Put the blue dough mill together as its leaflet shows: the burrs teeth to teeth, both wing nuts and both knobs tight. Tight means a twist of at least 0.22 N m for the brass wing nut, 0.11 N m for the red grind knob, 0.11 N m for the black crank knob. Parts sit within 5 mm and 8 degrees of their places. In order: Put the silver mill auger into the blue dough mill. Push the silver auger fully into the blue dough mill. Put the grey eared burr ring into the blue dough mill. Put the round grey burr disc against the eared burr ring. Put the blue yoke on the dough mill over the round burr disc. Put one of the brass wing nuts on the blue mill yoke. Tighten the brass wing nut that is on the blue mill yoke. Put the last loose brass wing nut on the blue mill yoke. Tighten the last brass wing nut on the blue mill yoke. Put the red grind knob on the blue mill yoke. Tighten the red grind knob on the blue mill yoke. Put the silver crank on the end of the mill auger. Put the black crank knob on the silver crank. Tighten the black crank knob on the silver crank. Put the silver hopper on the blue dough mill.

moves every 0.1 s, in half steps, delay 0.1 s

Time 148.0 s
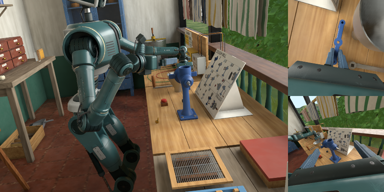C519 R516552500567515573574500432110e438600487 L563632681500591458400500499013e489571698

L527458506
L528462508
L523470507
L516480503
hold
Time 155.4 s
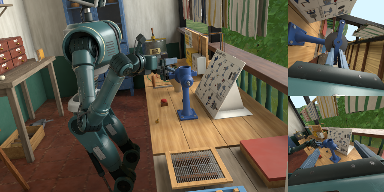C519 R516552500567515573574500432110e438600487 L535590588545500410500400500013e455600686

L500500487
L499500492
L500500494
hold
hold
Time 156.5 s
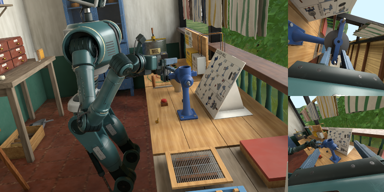C519 R516552500567515573574500432110e438600487 L535590585544500410501400500036e457601685

hold
L499500504
L499500511
L499496521
L498490532
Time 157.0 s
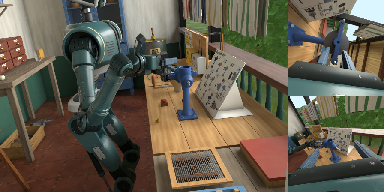C519 R516552500567515573574500432110e438600487 L535590586545500410500400500040e456601685

L498486539
L499480542
L500478540
L499478536
L500484525
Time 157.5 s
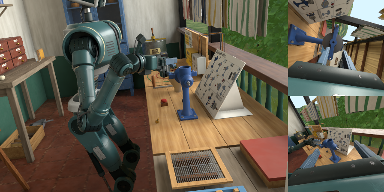C519 R516552500567515573574500432110e438600487 L535586596545500410500400500040e453596692

L499492511
hold
hold
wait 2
L499504503506500498520
L496510508514502498500
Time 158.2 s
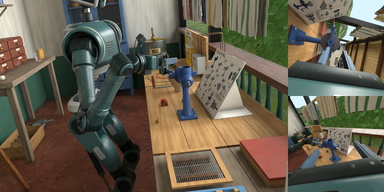C519 R516552500567515573574500432110e438600487 L535584599545500410500400500040e452595693

L493516511522504497500
L491522511528504497500
L489524512532506496500
L488524514532506496500
L488526516534506495500
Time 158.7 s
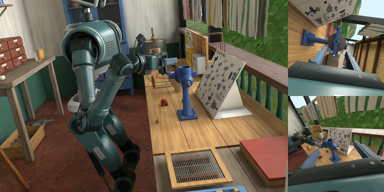C519 R516552500567515573574500432110e438600487 L533588601542517411497402480060e456587701

L488526516534506495500
L488526516534506495500
L489526518534506495500
L489524518534506495500
L489524518534506495500
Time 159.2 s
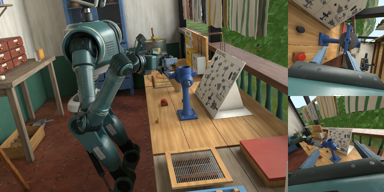C519 R516552500567515573574500432110e438600487 L530595605538541417491413452060e460579707

L491522518532506496500
L491520518530504497500
L492516513524504496500
L492514509518504498500
L497508505510502499500
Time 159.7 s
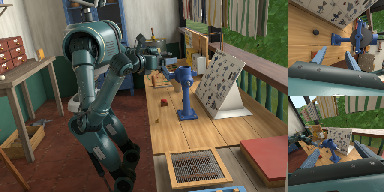C519 R516552500567515573574500432110e438600487 L527601609536561430485429431060e463576708

hold
L500500500
hold
B499500499
B493499490
B481498474
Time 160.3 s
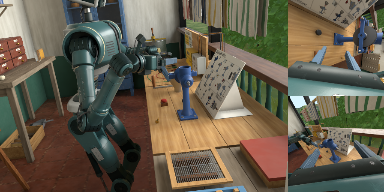C519 R516552500567515573574500432110e438600487 L527602610536564432484432428060e464576708

B468497455
B458497442
B453497436
B454497437
B460497445
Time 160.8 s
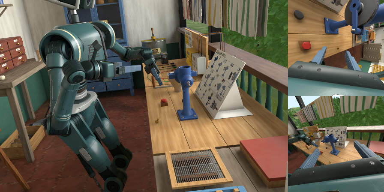C519 R479552487579515559560500420110e405600487 L510601593523564427471432432060e466576701

B471497459
B485498478
hold
hold
hold
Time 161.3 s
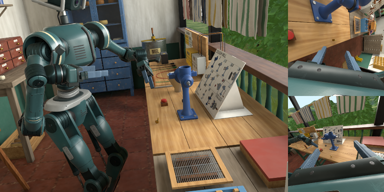C519 R459552482585515551552500414110e380600491 L500602584515564425465432435060e466576696

hold
hold
hold
L501502497
L500508487505502496500
L501518477513502494500
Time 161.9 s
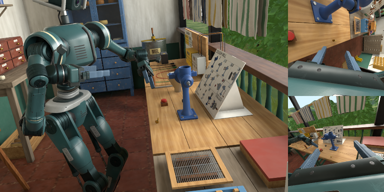C519 R459552482585515551552500415110e381600491 L500602584515564425465432435060e467576696

L502528461520504491500
L506536452527506487500
L505540444531506484500
L504542442532506483500
L504542440533506485500
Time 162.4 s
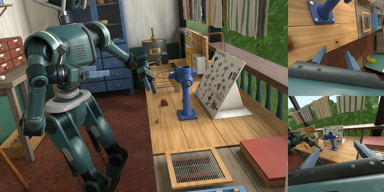C519 R459552482585515551552500414110e381600491 L501609574519575437456449426060e474587679

L506540439533506485500
L506540439532506483500
L504540440532506483500
L503538444531506484500
L504534448529506486500
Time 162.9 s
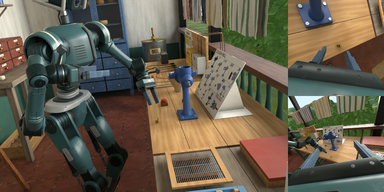C519 R459552482585515551552500414110e380600491 L502621557529588462445483418060e483593647

L503528457524506488500e520484431
L502520468517504493500e524476450
L503510484509502495500e517482476
hold
hold
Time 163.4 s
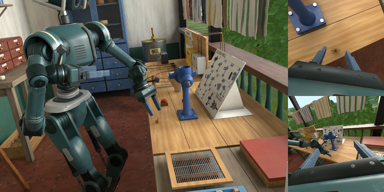C519 R459552482585515551552500414110e380600491 L503627549535591476442500419060e487589636

hold
hold
L499510498
L501520497500504500500
L501528497
L504532499500504500500
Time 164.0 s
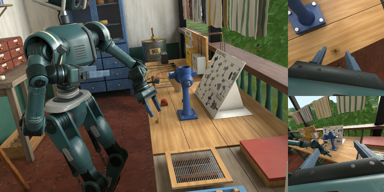C519 R459552482585515551552500414110e381600491 L503629548534591475440500420060e486590637

L505534496498504501500
L505532496500504500500
L503526497
L503520497
L501514497
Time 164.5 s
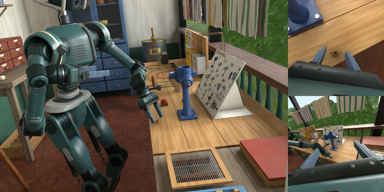C519 R459552482585515551552500414110e381600491 L504637548534591474438500421060e485591637

L502510499
hold
hold
hold
L500500500500500500465
hold
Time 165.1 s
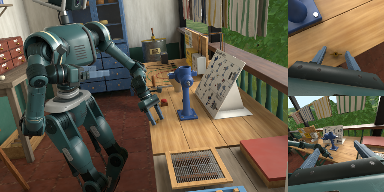C519 R459552482585515551552500414110e381600491 L504639547534591474438500421060e485592637

hold
hold
hold
hold
L500492500
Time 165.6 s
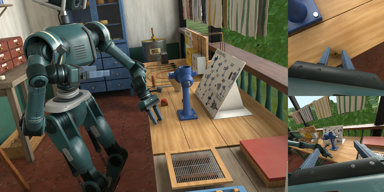C519 R459552482585515551552500414110e381600491 L504639547534591474438500421036e485592637

L500480500
L500464500
L499454498
L500452500
L500458500
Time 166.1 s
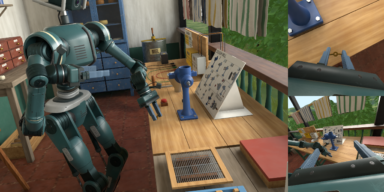C519 R459552482585515551552500414110e381600491 L504631547534591474438500421036e487589636

L500472500
hold
hold
hold
L503488516492498502500
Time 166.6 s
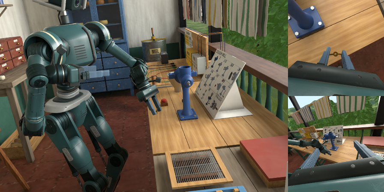C519 R459552482585515551552500414110e381600491 L504626547534591474438500421036e488588636

L507472534485494507500
L513458555478492509500
L515448567472490511500
L518442576468488512500
L519436578467488515500
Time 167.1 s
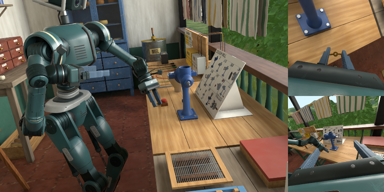C519 R459552482585515551552500415110e381600491 L507618557530588463443485419036e488588651

L519436580467488515500
L519434580466488513500
L517434581466488513500
L520434582466488513500
L519436580465488515500
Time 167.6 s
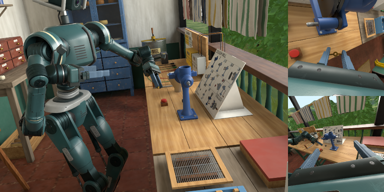C519 R459552482585515551552500415110e381600491 L512600580525575439457452424036e478576687

L523438577464488514500
L528446567466488513500
L536456554466488511500
L549472535464488512500e473452534
L560484523463488510500
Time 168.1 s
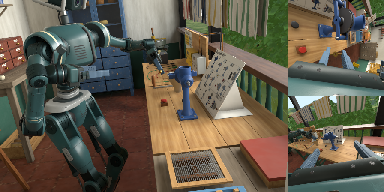C519 R459552482585515551552500415110e381600491 L518587596525558423471428437036e468560704

L566494515465486509500
L566498510465486509500
L568500510465486509500
L568500510463486508500
L568500510463486508500
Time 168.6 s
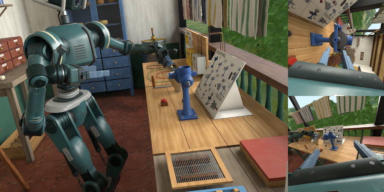C519 R459552482585515551552500414110e380600491 L535585601531534411485410460036e465567702

L567500512465486509500
L566498510465488509500
L564500509467488509500
L552506500471488507500
L537510490478490505500
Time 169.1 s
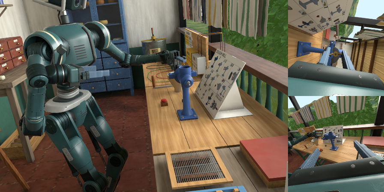C519 R459552482585515551552500414110e380600491 L552585604540508409495401489036e465586689

L518514477486494502500
L503518470
L495518470498498501500
L492514475
L496508487
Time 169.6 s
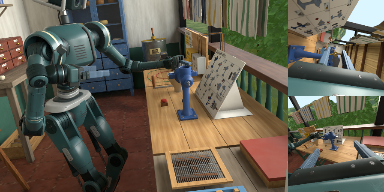C519 R459552482585515551552500414110e380600491 L557589598545499411498400500036e465593679

L498504494
hold
hold
hold
L504502501
L510504499502502499500
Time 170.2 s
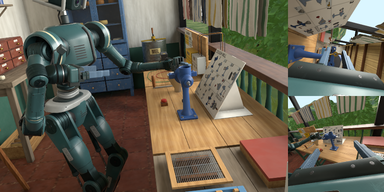C519 R459552482585515551552500414110e380600491 L556590596545499411498400500036e465594679

L514504498
L513504496
L511504494503500501500
L508502493
L504502492
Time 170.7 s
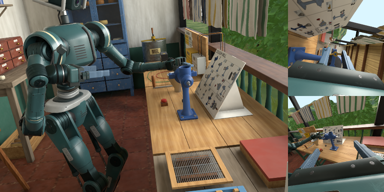C519 R459552482585515551552500414110e380600491 L560591595544501410498400498036e468593677

L501502491
L501500491
L501500491
L499500492
L498500494
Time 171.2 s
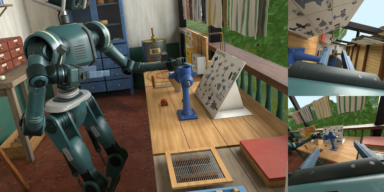C519 R459552482585515551552500415110e380600491 L560591593544501410498400498036e469593676

L500500494
hold
L500500500
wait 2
L499500498
L501500496
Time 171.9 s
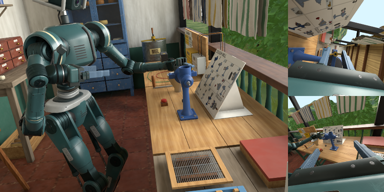C519 R459552482585515551552500414110e380600491 L560591592544501410498400498036e469593675

L501500491
L501500489
L499502490
L499502492
hold
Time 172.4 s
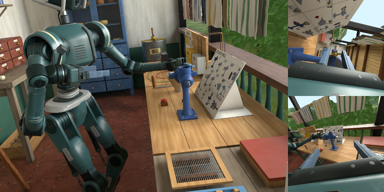C519 R459552482585515551552500415110e380600491 L560591591544500410498400499036e469593674

L501502496
hold
hold
L501502496500500500514
L501502496500500500509
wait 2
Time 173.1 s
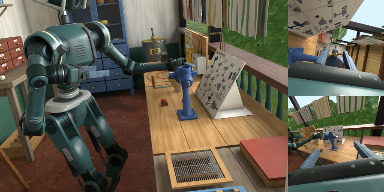C519 R459552482585515551552500414110e380600491 L560591590544500410498400499045e470594674

L500500500500504500500
L497500499500510500500
L497500499501516502500
L497500499501522502500
L495500497501528502500
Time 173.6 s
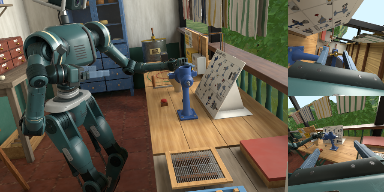C519 R459552482585515551552500414110e380600491 L560591590538501408498400499045e471593673

L494502496501532502500
L495500497501532502500
L493500498501530502500
L493500498501526502500
L495500497501522502500
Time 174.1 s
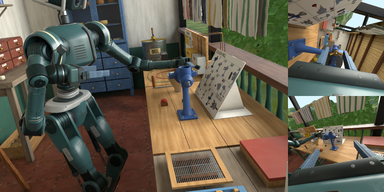C519 R459552482585515551552500414110e380600491 L558591589513501401500400499045e481588668

L497498499500514519500
L500500500498506553500
L501500502498500578500
L501500502499498589500
L500500500499500589500
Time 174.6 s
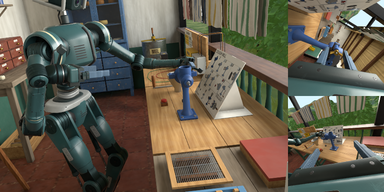C519 R459552482585515551552500414110e380600491 L558591589502501400532405500045e485584665

L500500500499500589500e504496505
L500500500499500570500
L500500500500500538500
hold
hold
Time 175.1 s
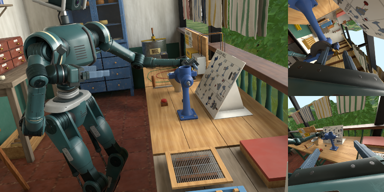C519 R459552482585515551552500414110e381600491 L558591589502501400582443501045e486583667

L500500500501500497462
hold
hold
hold
hold
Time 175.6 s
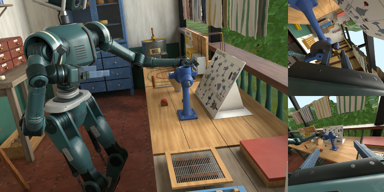C519 R459552482585515551552500414110e381600491 L558591589502502400582443501024e486583667

hold
hold
hold
L500502500499500477500
L500502500500500435500
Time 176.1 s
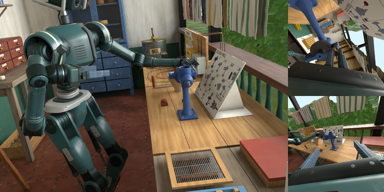C519 R459552482585515551552500414110e381600491 L558591589502502400581442501013e486583667

L500502500500500403500
L500502500501500392500
L500502500503500392500
L500502500502502390500
L500502500502502390500
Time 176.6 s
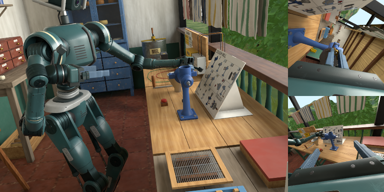C519 R459552482585515551552500414110e381600491 L558591589502501400508400499013e485585665

L500502500502500390500
L498502501502500390500
L498502501502502390500
L498502501502502390500
L498502501503500392500
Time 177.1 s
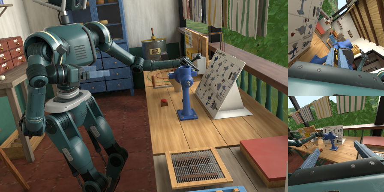C519 R459552482585515551552500414110e381600491 L558591589502501400421438498013e484588662

L498502501502502390500
L498502501502502390500
L498504501502500390500
L498504501502502390500
L498504501505502391500e497508484
